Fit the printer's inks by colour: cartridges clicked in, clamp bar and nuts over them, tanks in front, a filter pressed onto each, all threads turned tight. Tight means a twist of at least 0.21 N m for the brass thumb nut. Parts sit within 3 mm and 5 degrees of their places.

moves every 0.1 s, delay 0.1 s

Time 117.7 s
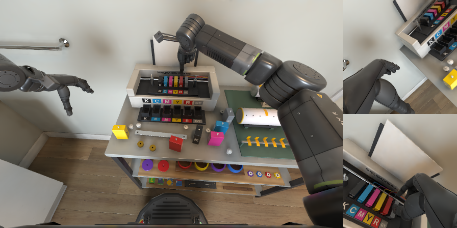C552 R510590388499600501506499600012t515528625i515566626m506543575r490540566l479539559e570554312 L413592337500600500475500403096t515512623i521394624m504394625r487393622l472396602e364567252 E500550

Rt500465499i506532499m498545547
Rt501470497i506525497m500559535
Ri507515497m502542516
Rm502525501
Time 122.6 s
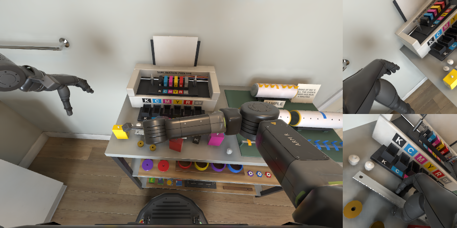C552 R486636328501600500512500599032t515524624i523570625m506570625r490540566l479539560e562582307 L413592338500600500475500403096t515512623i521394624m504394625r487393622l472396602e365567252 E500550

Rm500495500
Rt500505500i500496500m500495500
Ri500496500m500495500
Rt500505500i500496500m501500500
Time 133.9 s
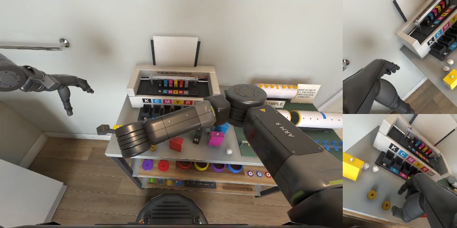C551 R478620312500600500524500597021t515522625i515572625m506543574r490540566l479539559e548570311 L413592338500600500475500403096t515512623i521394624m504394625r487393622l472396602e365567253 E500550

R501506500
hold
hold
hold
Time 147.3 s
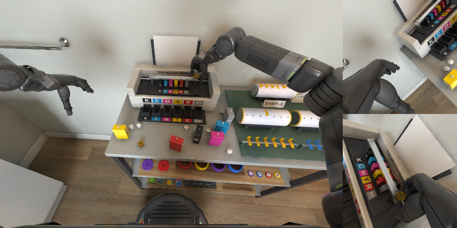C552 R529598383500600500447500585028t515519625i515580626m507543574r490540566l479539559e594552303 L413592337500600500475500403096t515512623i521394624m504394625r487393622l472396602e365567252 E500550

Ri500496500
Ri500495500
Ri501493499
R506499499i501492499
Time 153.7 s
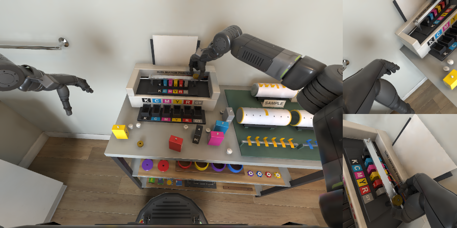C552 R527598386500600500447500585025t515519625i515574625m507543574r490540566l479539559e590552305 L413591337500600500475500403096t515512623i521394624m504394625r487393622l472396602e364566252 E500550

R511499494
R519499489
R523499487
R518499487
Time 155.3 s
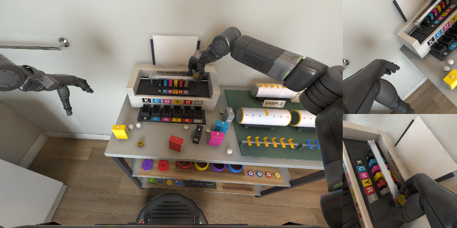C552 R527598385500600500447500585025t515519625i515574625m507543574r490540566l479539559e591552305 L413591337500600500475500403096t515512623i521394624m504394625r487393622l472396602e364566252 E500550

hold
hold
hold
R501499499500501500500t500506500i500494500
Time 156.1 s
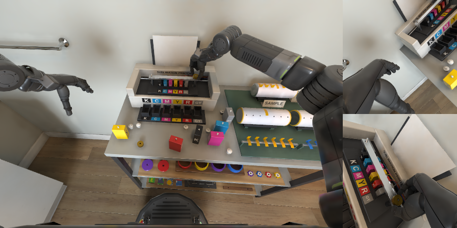C552 R527598387500600500450500587016t515525625i515569626m507543574r490540566l479539559e590552305 L413591337500600500475500403096t515512623i521394624m504394625r487393622l472396602e364566252 E500550

R501499499501514500500t500505500i500494500e499493501
R501499499501517500500t500502499i500497499
R501499499500519500500t502509497i501491497m500500499r500500498l500500499
R501499499500520500500t503516495i502485495m500500497r500500497l500500497
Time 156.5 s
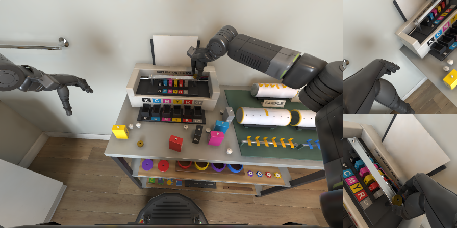C552 R527598387500600501469500595013t514527625i515566626m507543574r490540566l479539559e590550305 L413591337500600500475500403096t515512623i521394624m504394625r487393622l472396602e364566252 E500550

R501499499500520500500t503520494i503481493l501500497
R501498499500521500500m500500497r500500497
R501498499500521500500m500500497r500500497l501501497
R500498499500521500500i502482494m500500497
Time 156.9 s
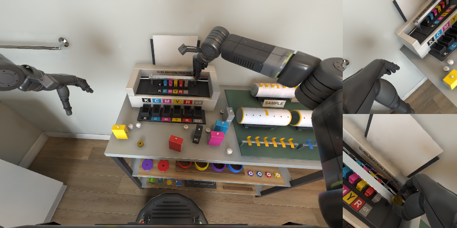C552 R528598387500600500496500600011t514528624i516564625m507543571r490540563l479539556e587549307 L413591337500600500475500403096t515512623i521394624m504394625r487393622l472396602e364566252 E500550

R501498499501521500500t505519494m500500497r500500497e486493505
R501498499501523500500m500500497r500500497l500500498
R502498498500524500500
R501498498500520500500m500500497r500501497l500500498
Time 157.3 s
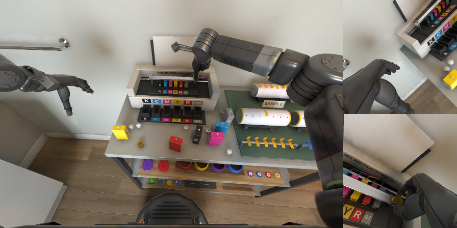C552 R527599387500600501525499597011t512528624i516564625m507544567r490540559l479540553e582548309 L413592337500600500475500403096t515512623i521394624m504394625r487393622l472396602e364566252 E500550

R501499499500493500500 L501498499
Rt508519495m500500497l500501499
hold
Rm500501498r499501499l500501499
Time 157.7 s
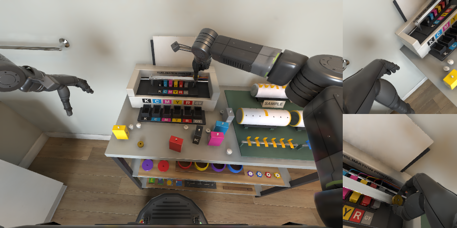C552 R528599387500600501523499597011t514528624i515564625m507544564r490541557l479540552e581548309 L413592337500600500475500403096t515512623i521394624m504394625r487393622l472396602e364566252 E500550

hold
Rt506528490i505474490m500501500r500502500l500501500
Rt508542479i508461479m500500501
Rt508546474i505457473r500501500
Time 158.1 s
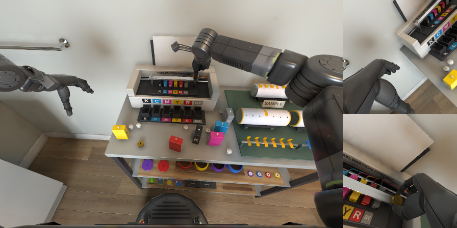C552 R528599387501600500523500597010t515529624i526562625m507545563r490542557l478542551e581548309 L413592338500600500475500403096t515512623i521394624m504394625r487393622l472396602e364567252 E500550

Rt510546474
Rt513542477m500501499
Rt516542476i505462475r500501499l500500499
R513497500t504534479i506464476
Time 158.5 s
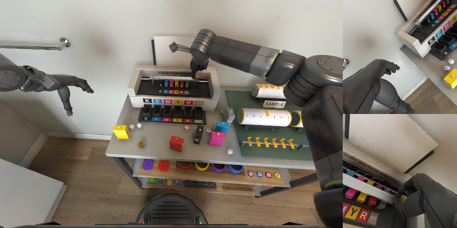C552 R526600387500600500521500598000t520548618i518553622m507545563r490543557l478542552e582548309 L414592337500600500475500403096t515512623i521394624m504394625r487393622l472396602e366567252 E500550

Rt501526484
Rt494485507i497509503m500498506r500498504l501498504
Rt494490507i498503503m499498512r500497510l501497509
R513498499500506499500t494492506i498501502
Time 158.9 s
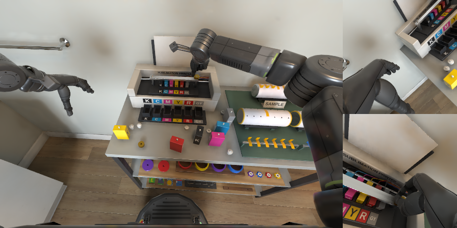C552 R525599386499600501521500598000t520548619i518555624m507544565r490542558l478541553e582548309 L414592337500600500475500403096t515512623i521394624m504394625r487393622l472396602e366567252 E500550

R513498499500511499500t496498503i499500501
R513499500500514498500t497502501i499496500
R514500499500515498500
R514500499500515498500i499496500e488496504
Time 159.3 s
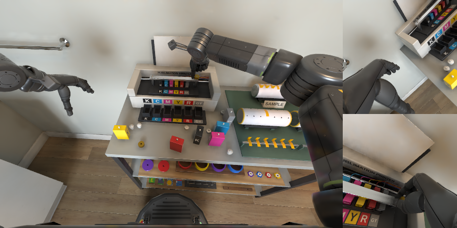C552 R525599387499600501532500595000t517541625i517554626m506543574r490540566l479539560e580548309 L414592337500600500475500403096t515512623i521394624m504394625r487393622l472396602e366567252 E500550

R514500498500516499500t500519493i502483493m500500498r500500499l500500499
R514500497500516498500t503537480i506468480m501500497r500500497l501500497
R514500497499515498500t506548467i509457466
R514500496499515498500t504544469m500500497r500500497
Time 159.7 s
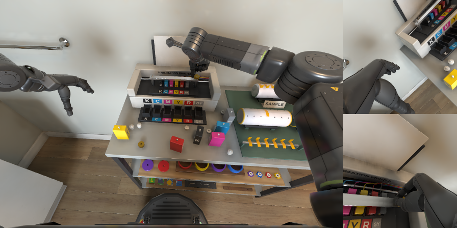C552 R526599387499600502548499587000t520546624i518551625m506543572r490540564l479539558e576547310 L414592337500600500475500403096t515512623i521394624m504394625r487393622l472396602e366567251 E500550

R514499496499515499500i509459468m500500497r500500497l501500497
R513499494499515499500t497537473m500500497
R512498492499515498500t494528479i508464472m500500497r500500497
R511498491499512498500m500500497r500500497l500500498
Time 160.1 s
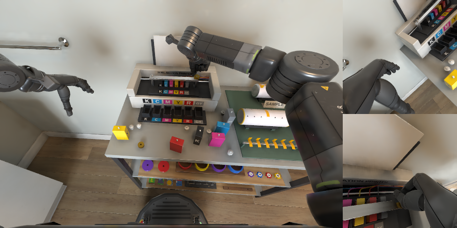C552 R526599387499600502563499578000t529559617i518546622m506543569r490540561l480539555e571547310 L414592336500600500475500403096t515512623i521394624m504394625r487393622l472396602e366566250 E500550

Rm500500497l500501498
Rm500500497r500501497
Rm500500497l500501499
R502498496500500500500t495526480i507466472m500501498l500501499
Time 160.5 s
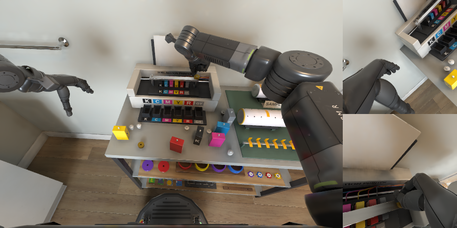C552 R526599387499600502568499574000t529559618i518546622m506544565r491541558l479540553e569548311 L414592336500600500475500403096t515512623i521394624m504394625r487393622l472396602e366566249 E500550

Rt495526481m500501498r499501499l500501499
Ri506468472m500501499r499501499l500501499
Rt496525482m500501499r499501499l500501499
R504499497i505471474r500502499
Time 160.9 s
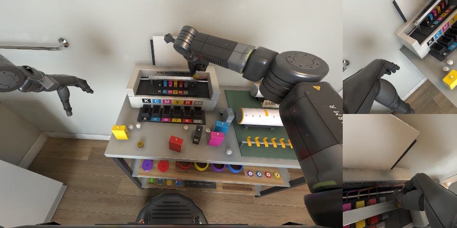C552 R525599388499600503567499574000t530560617i519542619m506545563r490542557l478541551e567548312 L413591337500600500475500403096t515512623i521394624m504394625r487393622l472396602e365566251 E500550

R504496497t498518488i503478480m500500501r500501500
R502491499t493498502i498496494m500499505r500499504l500499501
R501487500t490473512i494519505m500498510r500498508l501498505
R500487500t488464514i492527507m500500508r500499506l501498508
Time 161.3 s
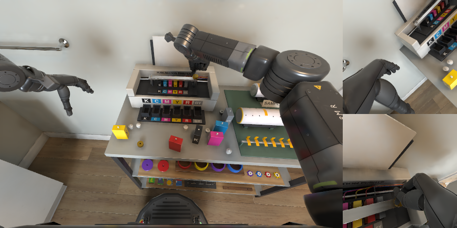C551 R525597388499600502568499574000t534563615i520539615m506544565r490542558l478541552e566548313 L413592338500600500474500403096t515512623i521394624m504394625r487393622l472396602e364566252 E500550

R500490500i492525506m500500506r500499503
R501494499t490478506i494516503r500500502
Rt495494501m500500502r500500502l500500502
Rt496499499m500500501r500500502
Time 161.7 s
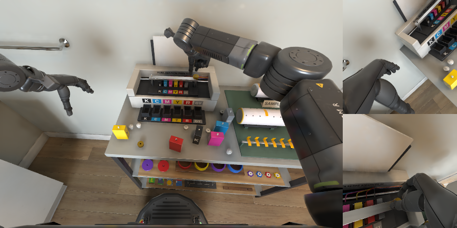C552 R525594388499600502568499574010t521529628i515565622m506544573r490541564l479539559e566546313 L413592338500600500475500403096t515512623i521394624m504394625r487393622l472396602e365567252 E500550

Rt497501498i496500499r500500502
Rt498500498i496501499
Rt499493498i496507499
Rt499490499i496510499
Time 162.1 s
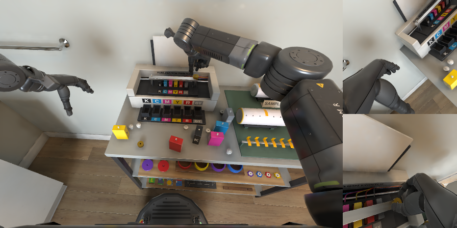C552 R525594388499600502568499574010t517530626i515567622m507544574r490541566l479539560e566546313 L413592337500600500475500403096t515512623i521394624m504394625r487393622l472396602e365567252 E500550

Rt499491499
Ri497504500
Ri498500501
Rt499500500i499498502
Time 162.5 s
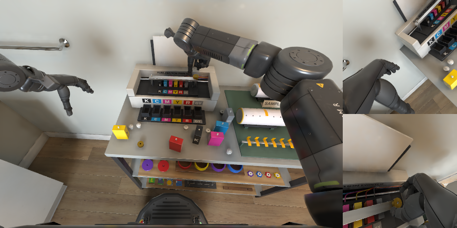C552 R525594388499600502568499574025t516521625i514576621m506544574r490541566l479539560e566546313 L413592337500600500475500403096t515512623i521394624m504394625r487393622l472396602e365567252 E500550

R504499497
R508499494499500499500
R510499494498500499500t500500499i500498501
R508499494498500499500
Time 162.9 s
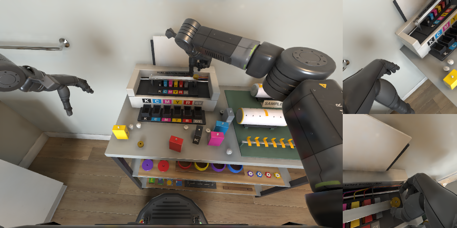C552 R527594387500600501568499574024t515521625i514575623m506544574r490541566l479539560e567546312 L413592337500600500475500403096t515512623i521394624m504394625r487393622l472396602e365567252 E500550

hold
hold
R501498499
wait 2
R501505500
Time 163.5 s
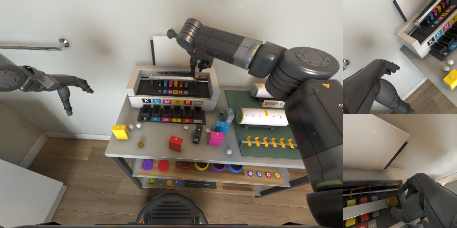C552 R528594386501600500568500574024t515521624i514574624m507544574r490541566l479539560e569546312 L413592338500600500475500403096t515512623i521394624m504394625r487393622l472396602e365567252 E500550

R500510500
R500513500
R500511500
R501507500
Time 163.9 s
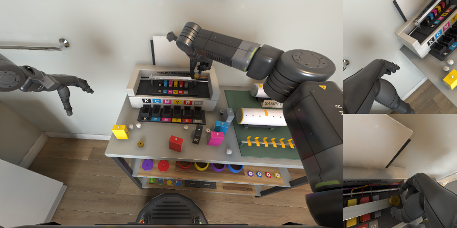C552 R528597386501600500568500574024t515521624i514574624m507544574r490541566l479539560e568547312 L413592337500600500475500403096t515512623i521394624m504394625r487393622l472396602e364567252 E500550

hold
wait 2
Rt499504500i500498500
hold
Rt500504500
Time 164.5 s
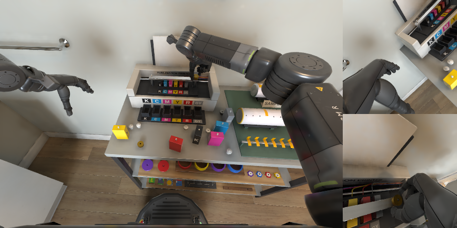C552 R528599387501600500568500574023t515521624i514573624m507544574r490541566l479539560e568549312 L413592337500600500475500403096t515512623i521394624m504394625r487393622l472396602e365567252 E500550

Rt500504500
Rt500504500i500498500
hold
Rt500504500
Rt500499500
Ri500499500
Rt500498500
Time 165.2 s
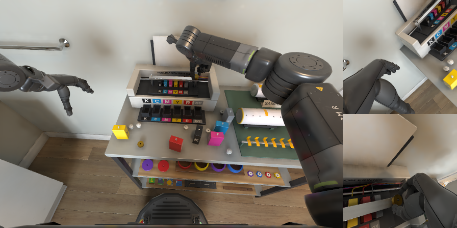C552 R528599387501600500568500574017t515526624i514571624m507544574r490541566l479539560e568549313 L413592338500600500475500403096t515512623i521394624m504394625r487393622l472396602e365567252 E500550

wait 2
Ri500499500
Rt500506499i500498500l500500499
Rt502521494i502483495m500500498r500500498l500500498
Rt500505500i500499500m500500501r500499500l501500500
Rt500498501i499504501l500500501
Rt502516495i501489497m499500500r500500499l501500500
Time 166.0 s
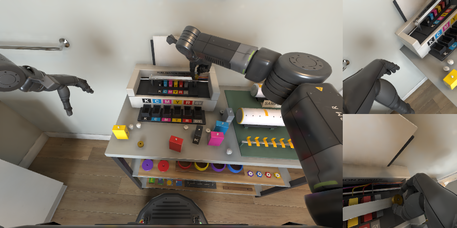C552 R528599387501600500568500574011t515529624i515566623m507544573r490541565l479539559e568549313 L413592338500600500475500403096t515512623i521394624m504394625r487393622l472396602e365567252 E500550

Rt504535484i505470487m500500497r500500497l500500497
Rt507546474i508459478l501500497
Ri506462480m500500497r500500497
R501498501i501462479m500500497r500500497l501501498
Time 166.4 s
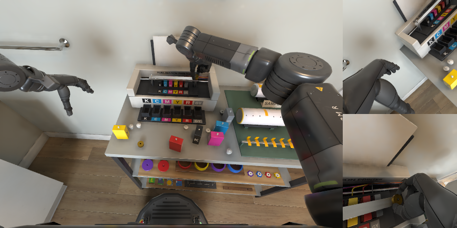C551 R528599387501600500568500574008t514531624i521564623m506544572r490540563l479539557e568549313 L413592338500600500475500403096t515512623i521394624m504394625r487393622l472396602e365567252 E500550

R502498500500500500500t509543476m500500497l501500498
Ri506461479m500500497r500500497l500500498
Rm500500497r500501497l500500498
hold
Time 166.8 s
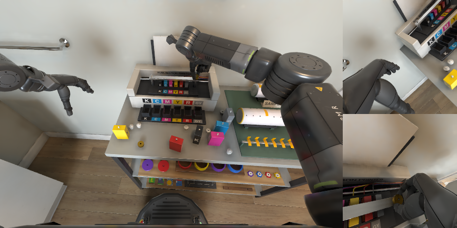C552 R528599387501600500567500574008t512532623i517565623m506544568r490540560l479539555e568549313 L413592338500600500475500403096t515512623i521394624m504394625r487393622l472396602e365567252 E500550

R503498500500500500500t511543475m500500497r500501498l500501498
hold
hold
R503498500500508500500m500501498r499501499l500501499
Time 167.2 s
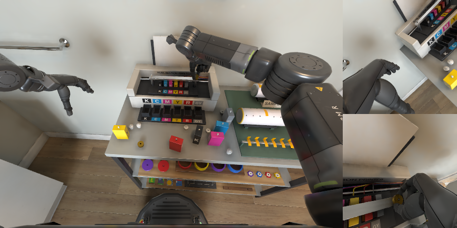C552 R528599387500600499567500574008t513532624i517565623m506544565r490541558l479540553e568549313 L413592338500600500475500403096t515512623i521394624m504394625r487393622l472396602e365567252 E500550

R503498500500515500500
R503498500500513500500e485497502
Rt512543475r500501499l500501499
R503498499501502500500
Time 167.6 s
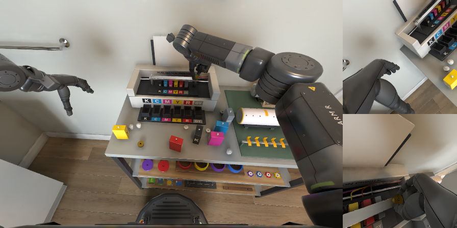C552 R528599387500600499576500565008t512532623i517565623m506545563r490542557l478541552e564549313 L413592338500600500475500403096t515512623i521394624m504394625r487393622l472396602e365567252 E500550

hold
hold
hold
R503498500500508500500
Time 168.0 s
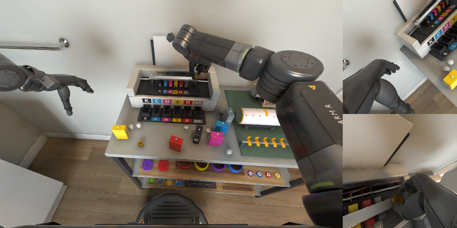C552 R528599387500600500577500564009t513532624i517565623m506545563r490542556l478542551e564548313 L413591337500600500475500403096t515512623i521394624m504394625r487393622l472396602e365567252 E500550

R503498500500515500500
R503498499500514500500t513543475r500501500
hold
hold
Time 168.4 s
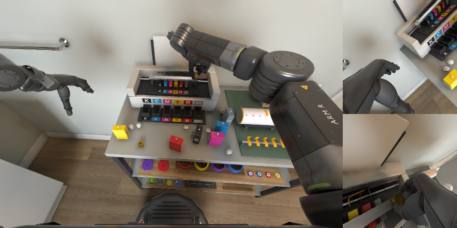C552 R528599387500600500584500554009t512532623i517565623m506545563r490542556l478542551e560548314 L413592337500600500475500403096t515512623i521394624m504394625r487393622l472396602e365567252 E500550

hold
R503498500500507500500
R503498500500512500500
R503498499500511499500
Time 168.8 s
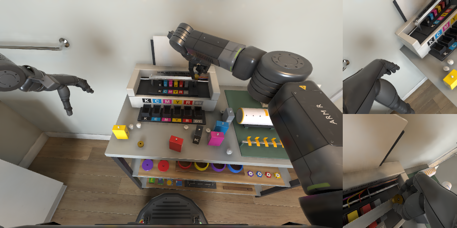C552 R528599387500600499586500551009t513531624i517565623m506545563r490543556l478542551e558549314 L413592337500600500475500403096t515512623i521394624m504394625r487393622l472396602e365567252 E500550

Rt514544474i507462480
R503499499
hold
hold
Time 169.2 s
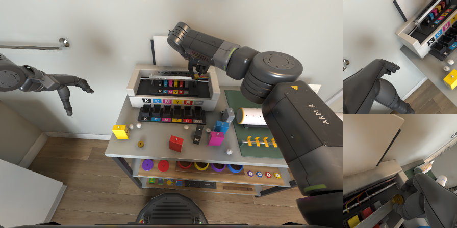C552 R528599387501600499590500544009t514531624i516565623m506545563r490543556l478542551e555549314 L413592337500600500475500403096t515512623i521394624m504394625r487393622l472396602e365567252 E500550

Lm500501500
Li498500500m500515500r500508501l500501501
Li496500500m500547485r500538496l502520507
Li495500500m501556465r502563471l505552499
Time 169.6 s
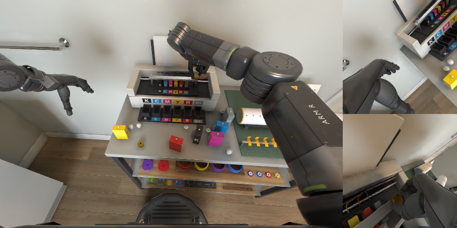C552 R528599387500600499590500544009t514531624i515565623m506545563r490543556l478542551e555549314 L413592337500600500475500403096t515512623i521394624m504397625r488395622l472396602e365567252 E500550

Lm502544453r502555450l507563472
Li498500500m502519463r502529450l505543453
Lr501506474l502516460
Ll500501483
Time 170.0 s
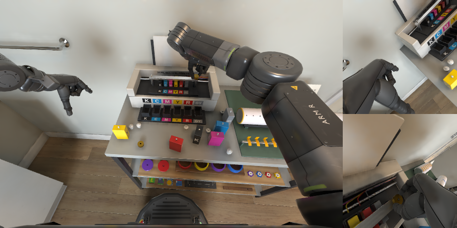C552 R528599387500600499590500544009t514531624i515565623m506545563r490543556l478542551e555549314 L413592337500600500475500403072t515512623i516396624m506455581r490460577l479461580e365567252 E500550

Lm500500498r501500498l501500497
R503498499t507524491i503479493 L506502497500498500500t500495501i499505501m500500499r500500496l501499497
Rt501500500i500499500 L516507493500496500500t500489501i500511501
R503497499t500499500i500501500 L528515487500492500500t500488501i500511501
